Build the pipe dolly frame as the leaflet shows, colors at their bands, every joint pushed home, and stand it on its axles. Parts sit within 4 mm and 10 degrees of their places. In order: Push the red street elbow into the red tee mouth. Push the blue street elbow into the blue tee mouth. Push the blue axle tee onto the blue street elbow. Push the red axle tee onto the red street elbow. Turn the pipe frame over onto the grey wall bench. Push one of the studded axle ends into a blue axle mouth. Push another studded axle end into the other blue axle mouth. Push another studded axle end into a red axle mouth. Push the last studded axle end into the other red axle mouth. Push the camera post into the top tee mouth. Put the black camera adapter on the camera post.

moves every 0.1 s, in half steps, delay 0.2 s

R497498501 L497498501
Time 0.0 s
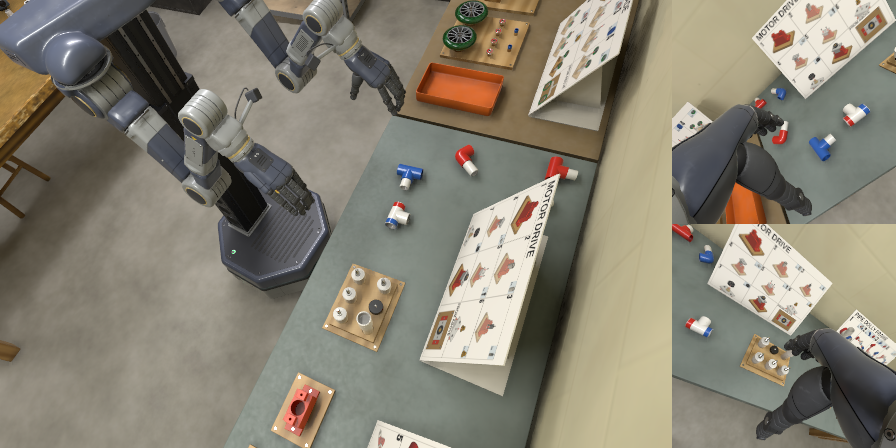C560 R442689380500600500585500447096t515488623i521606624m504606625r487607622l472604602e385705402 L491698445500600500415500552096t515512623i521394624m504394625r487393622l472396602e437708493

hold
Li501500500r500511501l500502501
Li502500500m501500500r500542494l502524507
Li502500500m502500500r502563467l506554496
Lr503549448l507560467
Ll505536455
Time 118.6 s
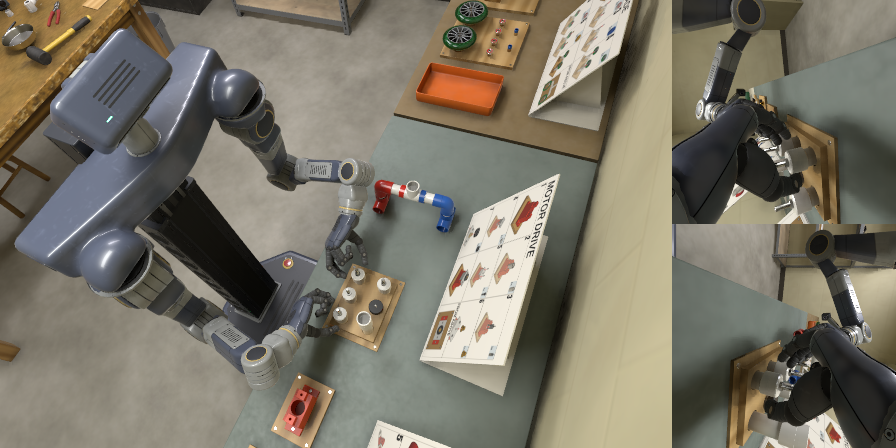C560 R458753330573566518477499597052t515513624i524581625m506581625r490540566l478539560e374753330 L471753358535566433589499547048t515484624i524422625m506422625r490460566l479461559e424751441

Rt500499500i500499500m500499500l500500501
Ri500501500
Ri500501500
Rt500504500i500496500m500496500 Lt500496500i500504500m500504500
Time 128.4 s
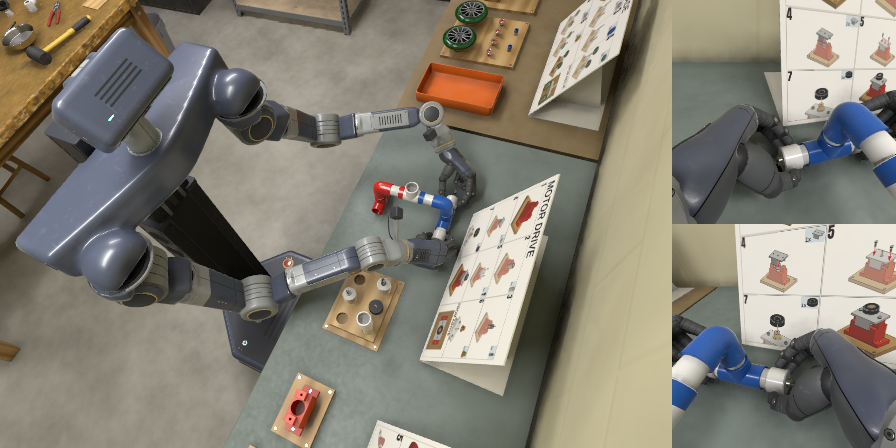C560 R525761380529571564591500459033t515523624i524571625m505571625r490543556l478542551e411742339 L538761409473572437408500540033t515479624i524431625m507431625r490457556l478458551e452735460

Rm501504500r500498506l500499503 Lt500505500i500494500m500494500r500502506l500501504
Rt500498500r500499504l501498503 Lt500502500r500501504
Ri500501500l501498503 Ll501502504
Rr500500502 Lr500500502
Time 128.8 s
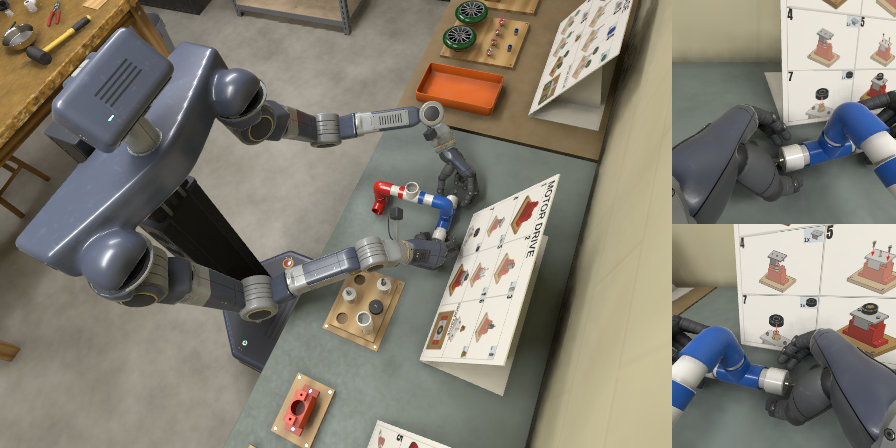C560 R525761380529571564591500459047t515515624i524577625m506577625r490540561l478540555e411742339 L538761409472572437408500540048t515485624i524423625m507422625r490460561l478459555e452735460

Rr500500502 Lt500499500r500500502l501501503
Rr500500502l500500502 Lr500500502
Rr500500502 Lr500500502
Rr500500502 Lr500500502l500500501
Rl500501501
R494488492 L500490506e505492510
R488474477 L507476519
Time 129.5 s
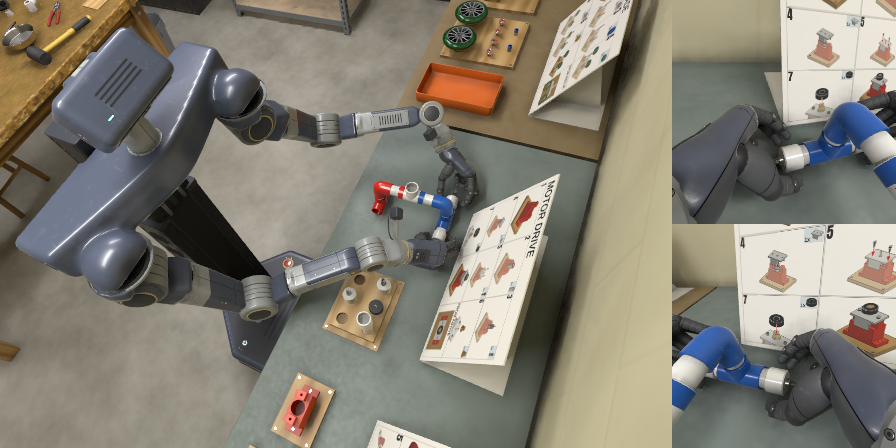C560 R525761380529571564591500459047t515515624i524578625m506577625r490540565l479538559e411742339 L538761409472572437408500540047t515484624i524422625m507422625r490460565l479461559e452735460

R474456462493494496500 L507452523502504494500
R454436454483482486500 L502424513504516487500
R441428454474470477500 L492406493510528476500
R436432458465460472500 L481404469513540466500e531466514
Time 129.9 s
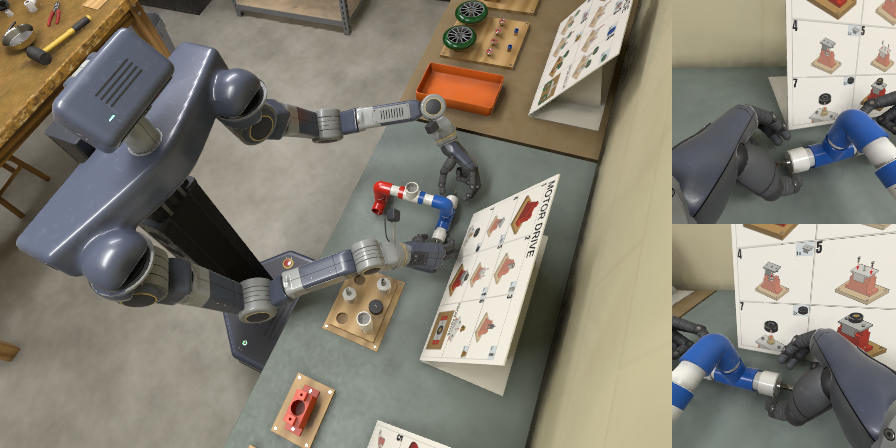C560 R521754374529573562592495462047t515515624i524578625m506577625r490540566l478539560e407744336 L540754413473574438410503543047t515484624i524422625m507422625r490460566l479461560e456731464

R437438467460454468500 L471416453513546460500e530468510
R439444474459454466500 L467430447511548459500
R440450477459454466500 L460446447509548459500
R440454477460454468500 L454458447509548459500
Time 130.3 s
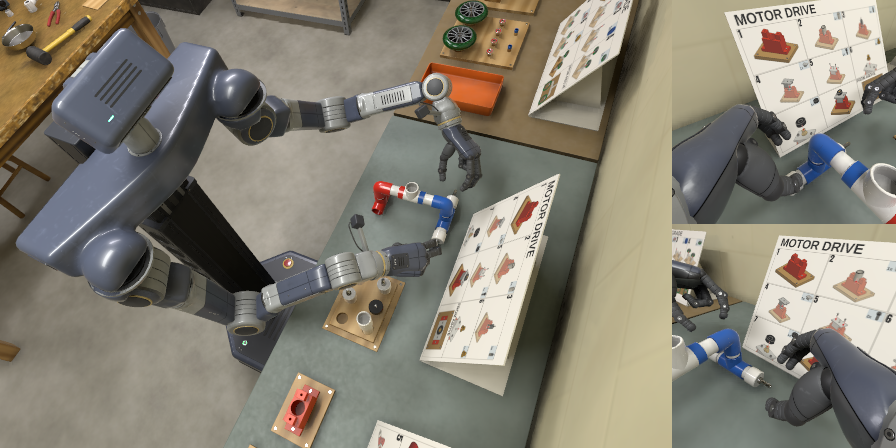C560 R508740365530582550595468496047t515515624i524578625m506577625r490540566l478539560e401747329 L536735407478586454430519569047t515484624i524422625m507422625r490460566l479461560e461725466

R440460477460454468500 L448472447507548458500
R440466477459454466500 L444484451505548458500
R438472476459454466500 L442494452503548459500e496510492
R435480475460454468500 L441500456503546459500e492512493
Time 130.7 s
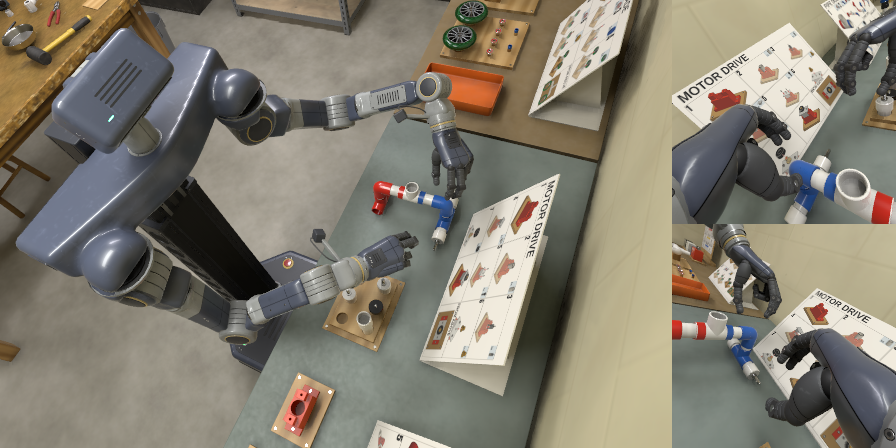C560 R496731360537586534578451539047t515515624i524578625m506577625r490540566l478539560e397749325 L526728396492594466468530590047t515484624i524422625m507422625r490460566l479461560e463725463

R433490474460454468500 L440506458501546458500e489518490
R431498474460454468500 L439512460499548458500e485522487
R429508471458454468500 L439514461497548457500e481524488
R430518469459454466500 L439518461495546456500e477526486
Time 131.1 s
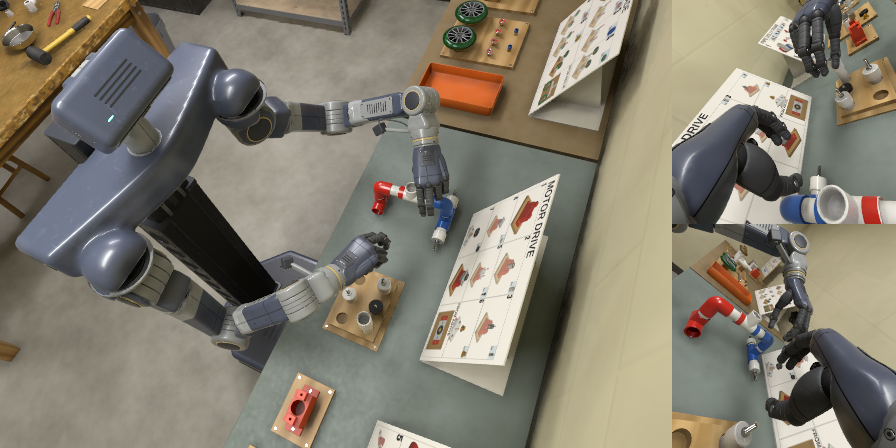C560 R482728354549584522546453575047t515515624i524578625m506577625r490540566l478539560e392750323 L514728386511594467513532594047t515484624i524422625m507422625r490460566l479461560e460729462

R428528469460454466500 L439522461493546456500
R426536468460454468500 L437526461493546458500
R425546465459456470500 L434528458493546458500
R424554463463460471500 L431530455491546457500
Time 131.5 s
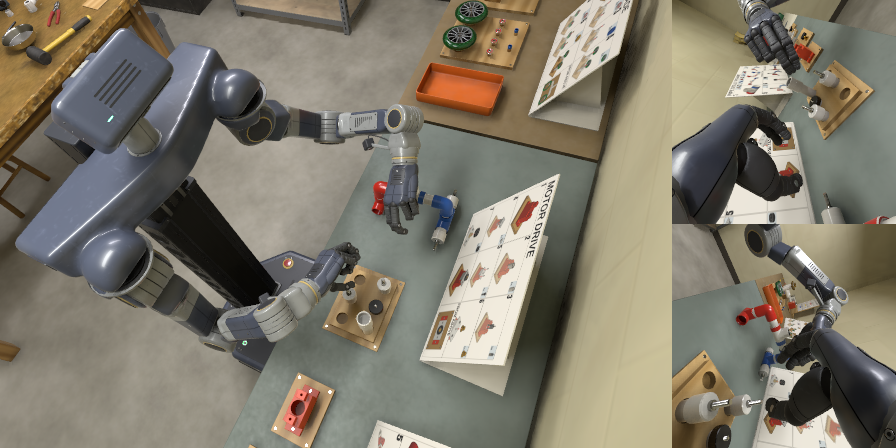C560 R467732347564575517506473596047t515515624i524578625m506577625r490540566l478539560e383752324 L502733377528585456554523581047t515484624i524422625m507422625r490460566l479461560e454735458

R442552471473468479500 L427534451488544458500e459532478
R478546484485482489500 L431536448489538463500e459530478
R501534496492494498500 L451536451492528474500
R503516499 L477532459495514488500
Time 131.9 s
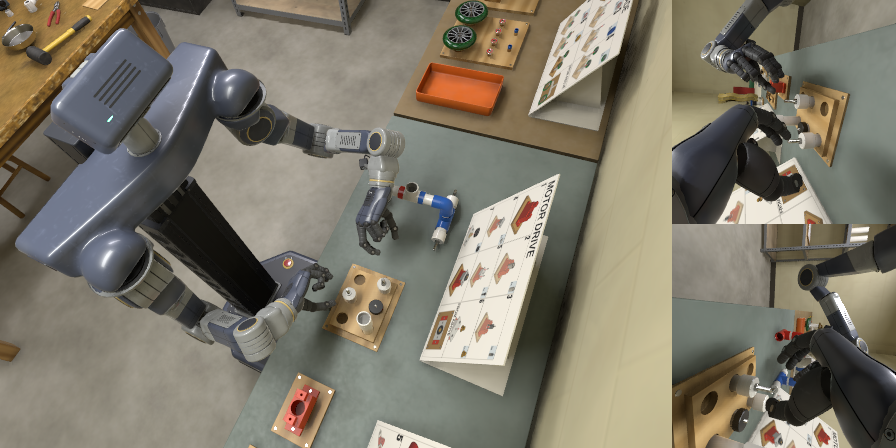C560 R454742340573566518478498597047t515515624i524578625m506577625r490540566l478539560e372753331 L487740366536571439583506556047t515484624i524422625m507422625r490460566l479461560e445743453

L495522475499506496500
R498500499500500500500 L499508491
L498500499
hold
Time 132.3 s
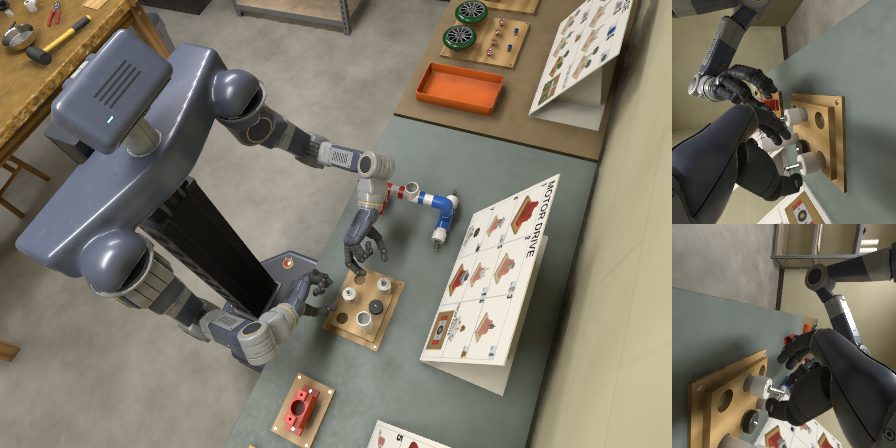C560 R455746340573566518477500597047t515515624i524578625m506577625r490540566l478539560e372753331 L483745358536565434588499547047t515484624i524422625m507422625r490460566l479461560e443744450

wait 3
R499498502 L499500502
hold
hold
L498500499
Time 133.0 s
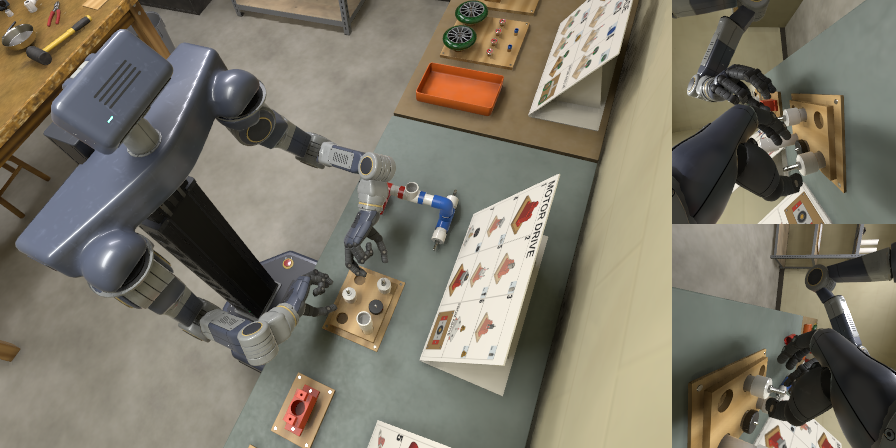C560 R455745340573566518476500597047t515515624i524578625m506577625r490540566l478539560e372753331 L483745358536566434588499547047t515484624i524422625m507422625r490460566l479461560e443744450

hold
R500502500 L499502497
R511512504 L504512489
R523524507 L510522476
R533532509 L515530467497498501500
R537534510 L517534466
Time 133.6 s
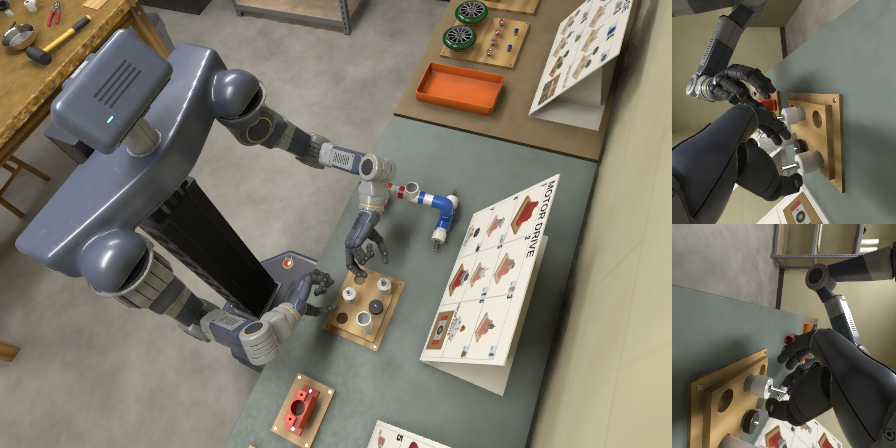C560 R457747341573566518476500597047t515515624i524578625m506577625r490540566l478539560e372753331 L484748356536566434588500547047t515484624i524422625m507422625r490460566l479461560e444744449

R529528507 L514528471500500500500
R519518506 L508518482
R507508504 L502508492
L499502497
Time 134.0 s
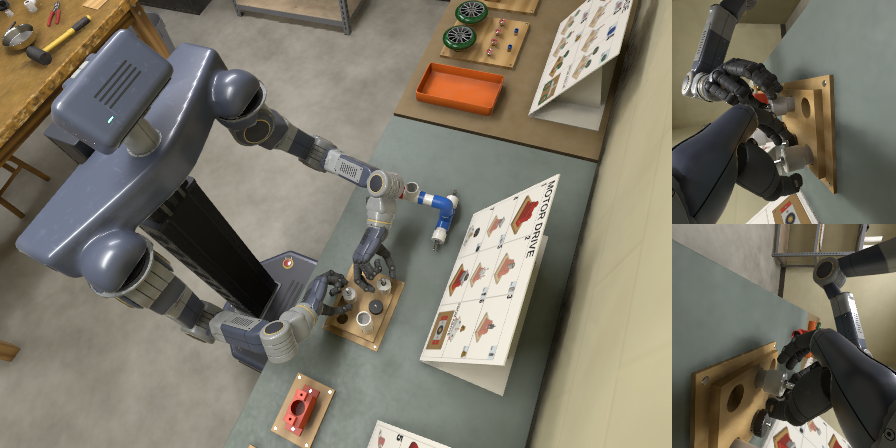C560 R465754342573566518476500597047t515515624i524578625m506577625r490540566l478539560e374753329 L487754349536566434588501548047t515484624i524422625m507422625r490460566l479461560e447744447

hold
hold
Rt500504500i500496500m500496500 Lt500496500i500504500m500505500
Rt500505500i500495500m500495500 Lt500495500i500505500
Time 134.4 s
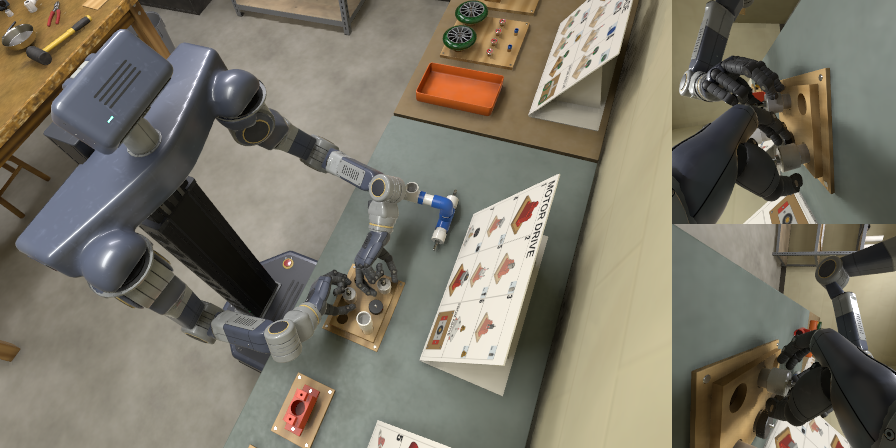C560 R465755343573566518476500597047t515515624i524578625m506577625r490540566l478539560e374753329 L488755349536566434588500548047t515484624i524422625m507422625r490460566l479461560e447744446

Rm500495500 Lt500495500i500505500m500505500
Rt500504500i500496500m500495500 Lt500496500i500505500m500505500
Rt500503500i500496500m500495500 Lt500496500i500505500m500505500
Rt500503500i500496500m500495500 Lt500496500i500505500m500506500
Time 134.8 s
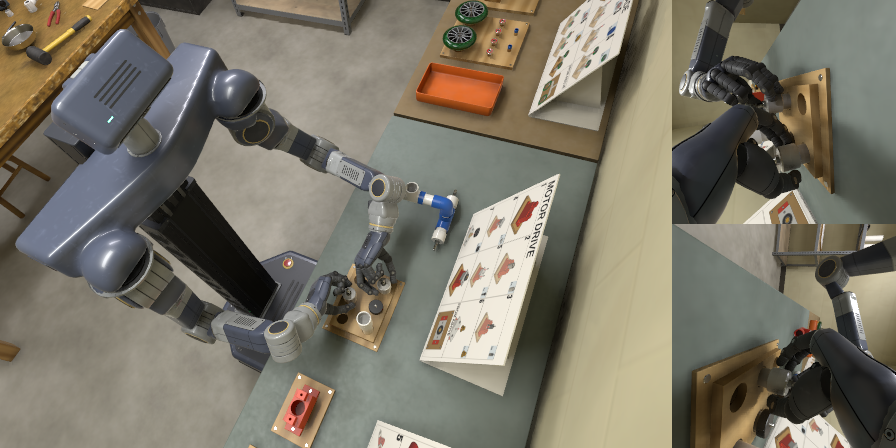C560 R465755343573566518476500597037t515520624i524572625m506571625r490540566l478539560e374753329 L488755349536566433588500548035t515479624i524429625m507429626r490460566l479461560e447744446

Rt500503500i500496500m500495500 Lt500496500i500505500m500506500
Rt500504500i500496500m500499500 Lt500499500i500501500m500501500
Rt500499500i500496500 Lt501487497i499505498m499505497r500500499l500500499
Rt500501500i500501500m500498499 Lt502474492i498511496m499511495r500500497l501500497
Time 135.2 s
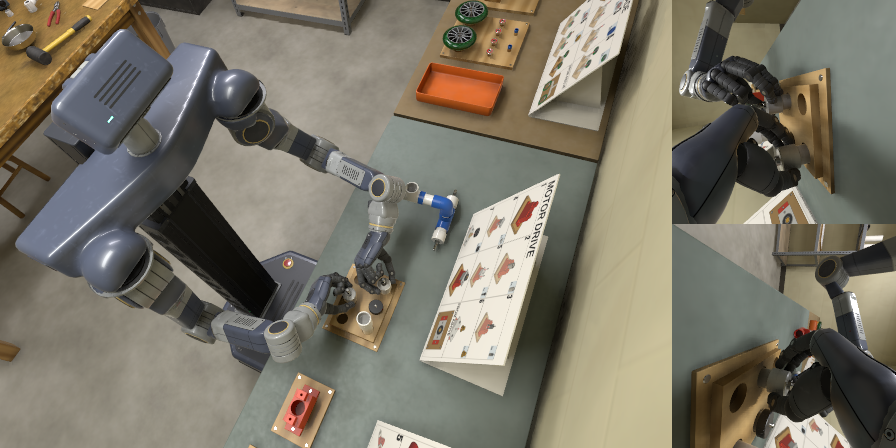C560 R465755343573566518476500597030t515522624i524568625m506567626r490540566l478539560e374753329 L488755349536565433588500548030t515478625i524433626m507433626r490460566l479461560e447744446

Rt501513498i499496499m500492498r500500499l501500499 Lt503467488i498516495m499515493
Rt502526493i499490497m499487495r500500497l501500497 Lr500500497l501499497
Rt503533488i498485495m499484493 Li498517495m500516494r500500497
Rr500500497l501500497 Ll500500498
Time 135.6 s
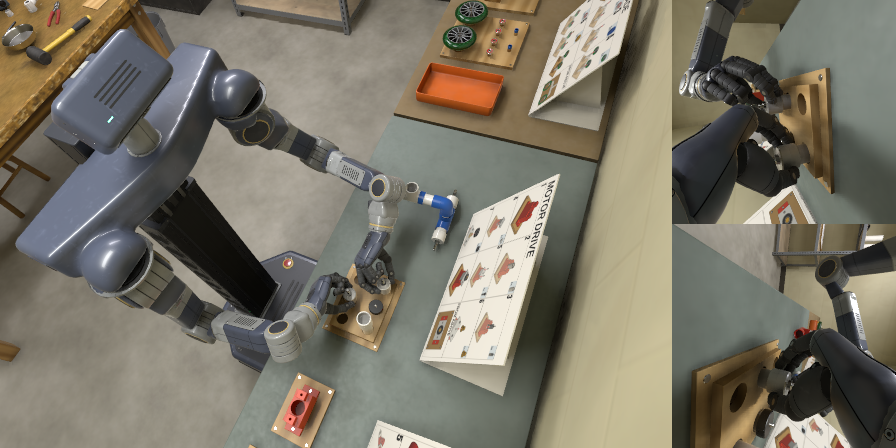C560 R465755343573566518476500597027t515524624i524566625m506567626r490540565l479539558e374753329 L488755349536566434588500548026t515474624i524433625m506433625r490460563l479461557e447744446

Ri498484496m499482493r500500497 Lr500500497l500500498
Ri498484495l501500498
Rr500500497l500500498 Lr500499497l500499498
R500496500 L499496502
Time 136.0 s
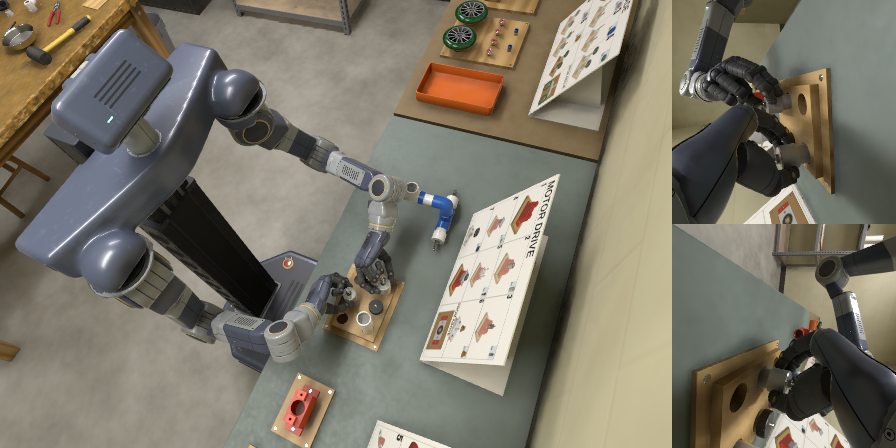C560 R465755343573566518476500597026t515525624i524566625m505566626r490540561l479539555e374753329 L488755349536566433588500548026t515475624i524433625m507433625r490460559l479460554e447744446

R499478502t503531489r500501497l500500498 L499478502
R500460506502502501500 L498456508500498500500r500499499l500499498
R506460527513516511500 L498438533502490507500
R513472546525530521500r500501499l500501499 L499428563505478518500e501488530
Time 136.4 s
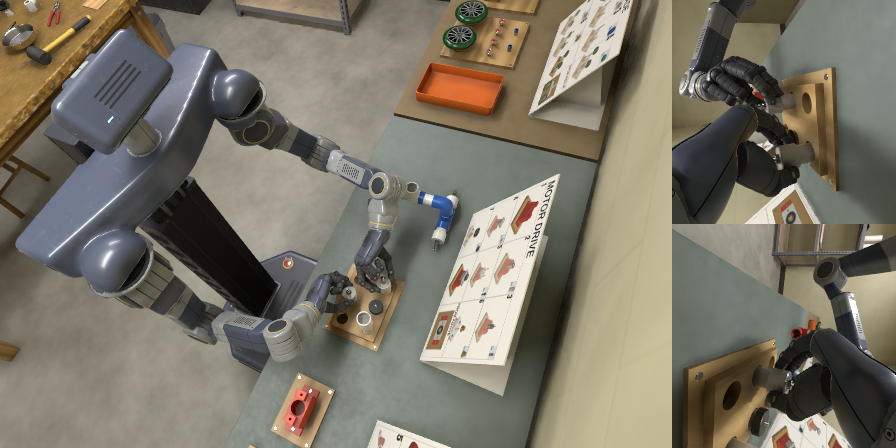C560 R466750343573566517477499597026t515525624i523566625m505566626r490540558l479539553e376753328 L488750349536566434588500548026t515475624i524433625m507434625r490459557l478459552e449743447

R514484553533538527500 L500426584508466528500r499499499
R513492550536542531500 L502430597510456535500
R513498546538544531500t502532488r499501499l500501499 L502436597509452538500
R512500542539546529500 L504442592508450540500
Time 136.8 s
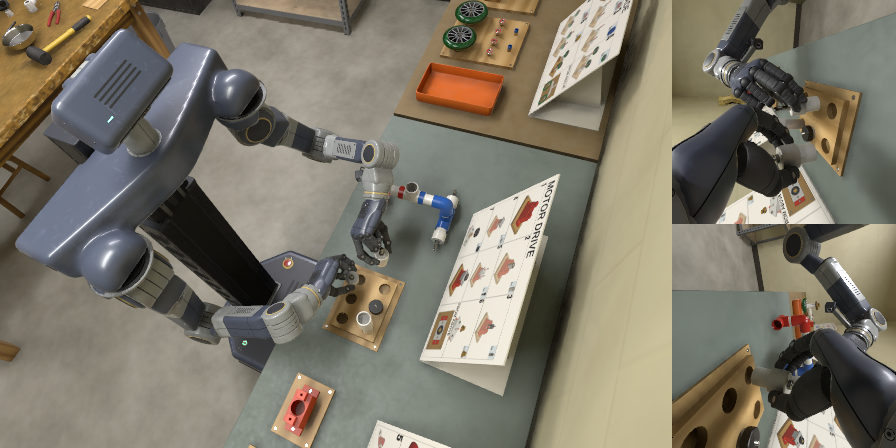C560 R469747354563576515506475597026t515525624i523566625m505566626r490541557l479540552e375753329 L488735367537576447572513568026t515475624i524433625m507434625r490458556l478458551e447741454

R511502537539546529500 L503448587507450542500e496482539
R511504537538544531500 L505452583505450544500e496478539
R512504535540544532500 L505456582503450543500e495480536
R510504533540546532500 L506460580501452542500e493480535
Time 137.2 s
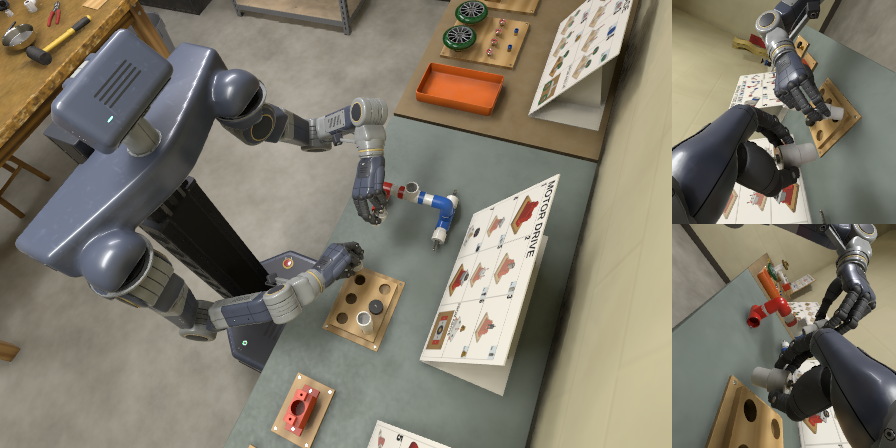C560 R471748363549585519546456577026t515525624i523566625m505566626r490542556l478541551e370753330 L489724388528589463534526590026t515475624i524434625m507434625r490458556l478458551e445738462

R509504532538546531500 L506466580499452544500e489482534
R508504534538544531500 L507474582499450544500e484484531
R510506535538544531500 L511486583497450543500e477490526
R510506533538546531500 L513498584494452544500e470496520
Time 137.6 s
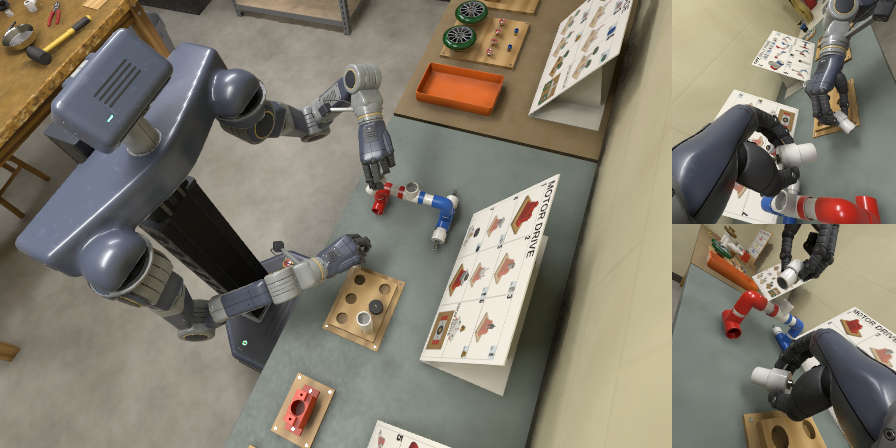C560 R473749371536588531578454542026t515525624i523566625m505566626r490542556l478541551e369753330 L490717406510595470489531594026t515475624i524434625m507434625r490458556l478458551e442734469

R510506533538546531500 L515520583492452544500e463506509
R512508535540546532500 L516542574490452543500e459514495
R511512539540546532500t501531488r500501499l500501500 L518564561490454543500e456526481
R512514542538544531500 L520580548488454542500e458532468
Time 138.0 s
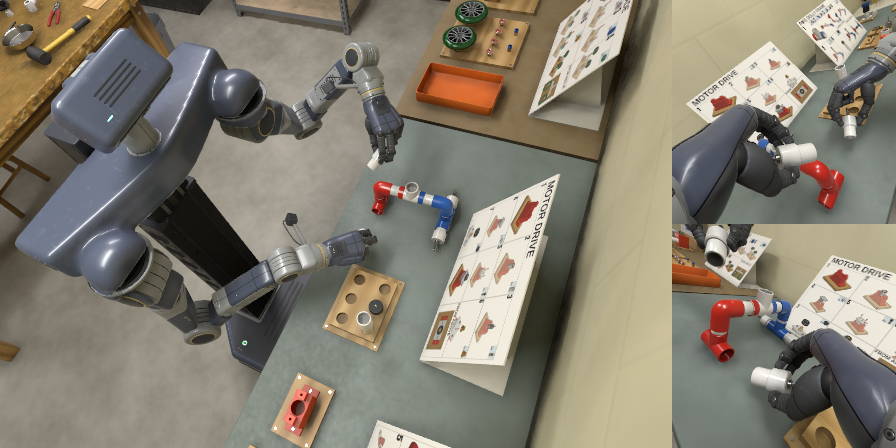C560 R476751379528585545595469500026t515525624i523566625m505566626r490542556l478541551e373753328 L493721424490592463446526580026t515475624i524434625m507434625r490458556l478458551e434736471

R512518542537542529500 L520596542487452542500e459536457
R512522542532536525500 L518606535487454540500t504469488r500499500e468538443
R510530535520522517500 L514606528489462534500e483540427
R505534523 L511598518491470527500e495534425
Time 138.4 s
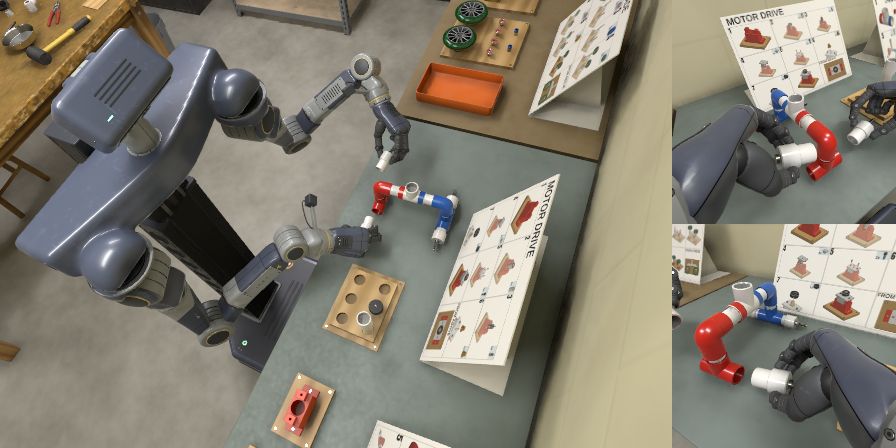C560 R479755389526577559594495465026t514525624i523565625m505566626r490543556l478542551e382752328 L497742434477582447415510552026t515475624i524434625m507434625r490458556l478458551e425744461

R501522511502502501500 L503576503495482515500e496524440
L494550492e494514460
L494524494
hold
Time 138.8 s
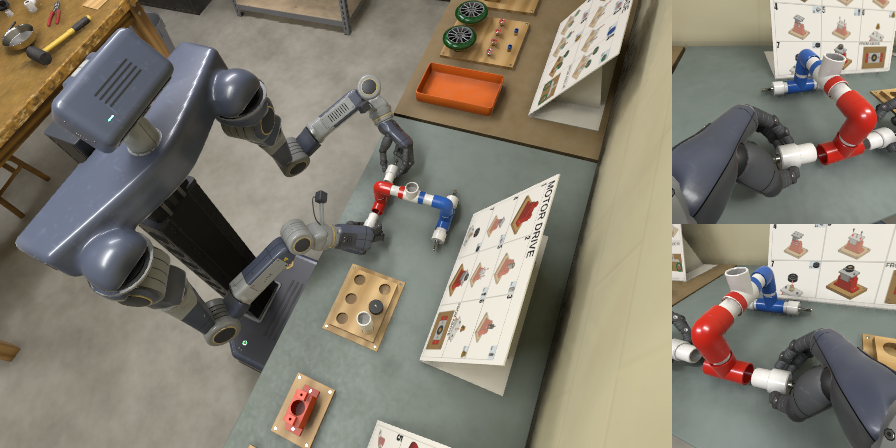C560 R480760393526575560592499461026t514525624i523565625m505566626r490543556l478542551e383752328 L499759435474575439408500539026t515475624i524433625m507434625r490457556l478458551e424749448

L498498499
hold
hold
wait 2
Rt504531489m501482492 L496496499
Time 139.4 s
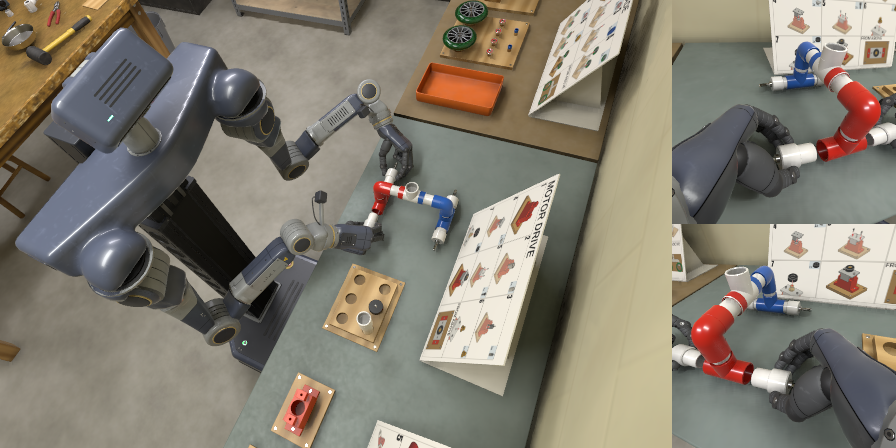C560 R480760392526575560592499461026t514525624i523565625m505566626r490543556l478542551e383752328 L499760435475576440408501539026t515475624i524433625m507434625r490457556l478458551e424749447

hold
hold
hold
R503504503505502497500 L495506490495498503500
R508508509509504497500 L491510482492496506500
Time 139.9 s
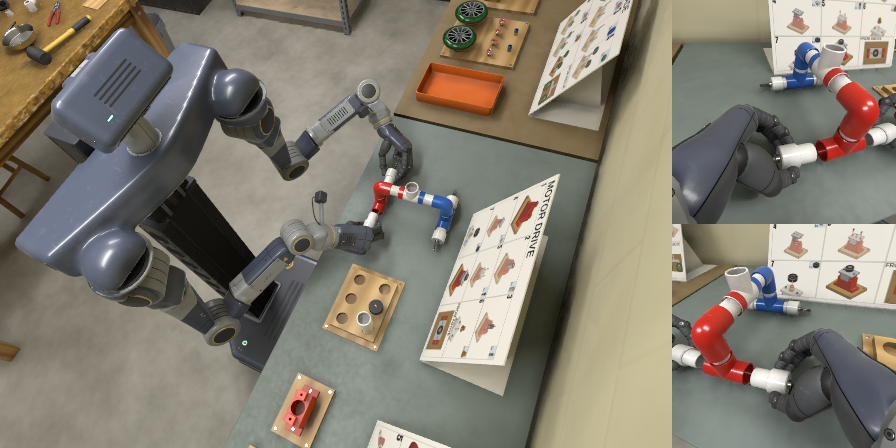C560 R480760392526575560592499461026t514525624i524565625m508566626r490543556l478542551e383752328 L498760434475576440408501539026t515475624i524433625m507434625r490457556l478458551e423749447

R505506510507502498500 L490506484494496504500e497508476
R503500509 L491500489e500506479
R501498511 L493498489e500502485
R501498511 L493500489
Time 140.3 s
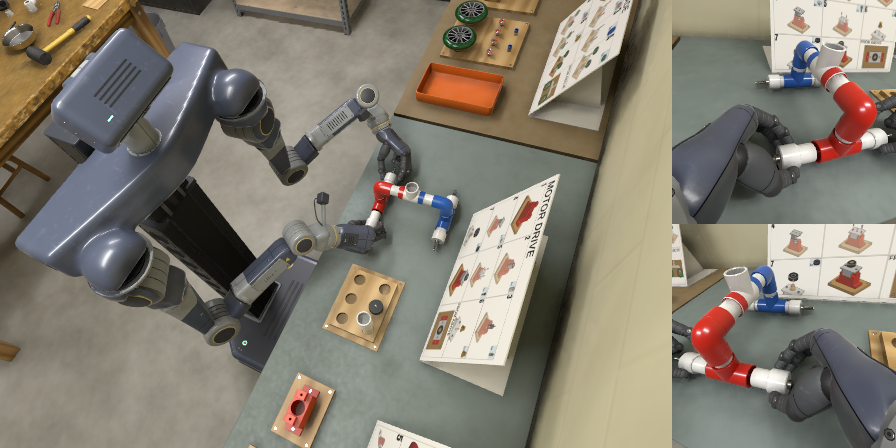C560 R482761395528572563592499460026t514525624i524565625m508566626r490543556l478542551e383752329 L497761431474573436407499537026t515475624i524433625m507434625r490457556l478458551e423751442

R503500511 L492500487
R504498514 L492498485
L495498490
R499498502
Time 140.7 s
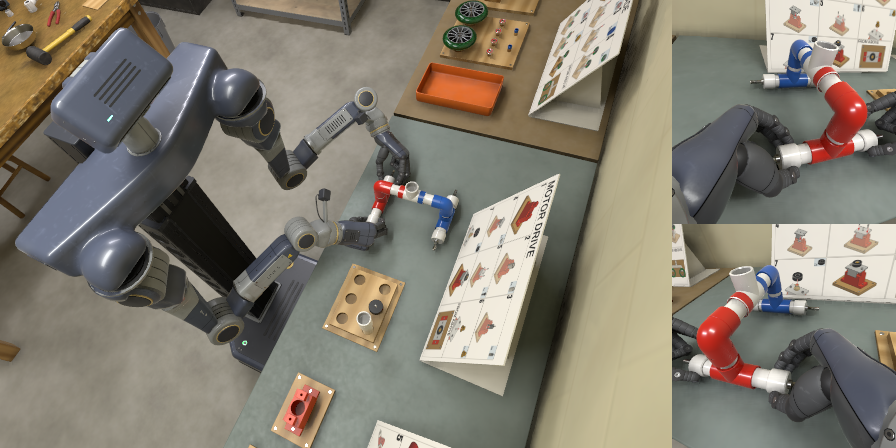C560 R483761398528572563592500460026t514524624i524565625m508566626r490543556l478542551e386752329 L496761429474573436407499537026t515474624i524433625m507434625r490457556l478458551e422751439

Rt504532488
Lt505469489
R497498501
R500498506
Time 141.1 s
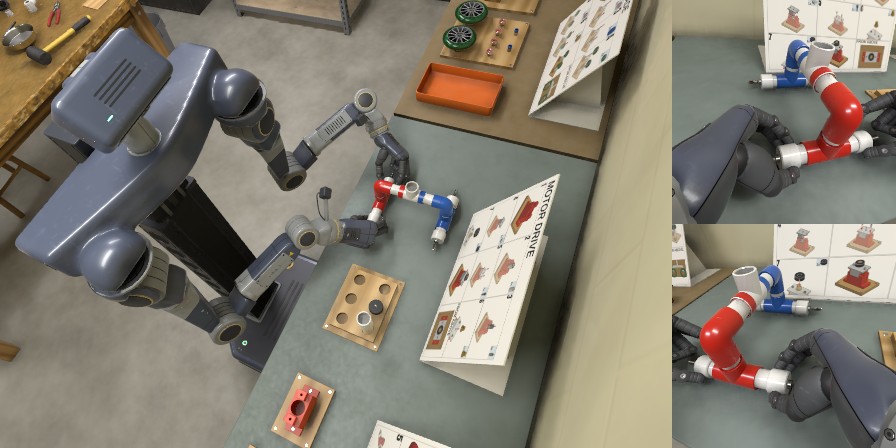C560 R483761398528572563592500460026t514525624i524565625m508566626r490543556l478542551e386752329 L496761428474573436407499537026t516475624i524433625m507434625r490457556l478458551e422751439

R503498511
R505498512 L497498497
R503498509t505532489m498482492 L494498492
R502498507 L493498489
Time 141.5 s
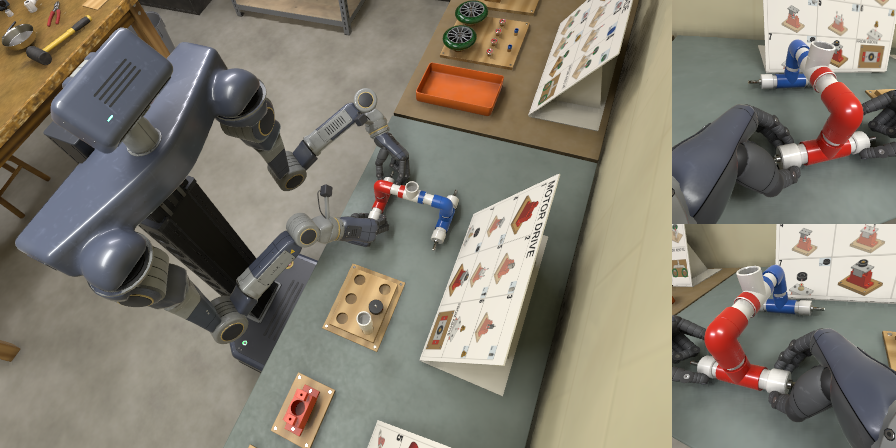C560 R484761400528572563592500460026t514524624i524565625m508566626r490543556l478542551e389751330 L496761428474573436407499537026t516475624i524433625m507434625r490457556l478458551e422751439

R499498508 L493498489
hold
hold
R497498501 L495498496
R495498496 L497498501
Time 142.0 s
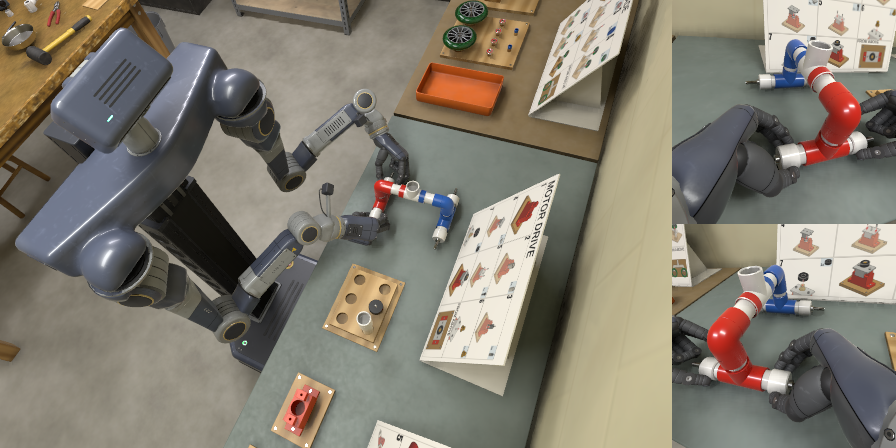C560 R485761400528573563591500460026t514524624i523565625m507566625r490543556l478542551e389751330 L495761428475573437407499536026t515475624i524433625m507434625r490457556l478458551e421751439

R493498496t507533488i498486496 L499498502
R494498494 L501498504
hold
hold
